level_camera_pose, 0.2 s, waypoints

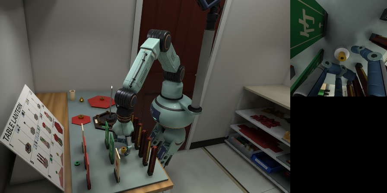R -38 575 685, 0 100 -1, 100 0 9, 63, tips 0 28 103, 39 22 147, -39 22 147. Base. Camera 626, 5 40 91, 99 -13 0
R490644421500600499600500509063t500500500i500500500m500500500 B500500500

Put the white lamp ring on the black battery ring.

R490645421500600499600500509063m500499500
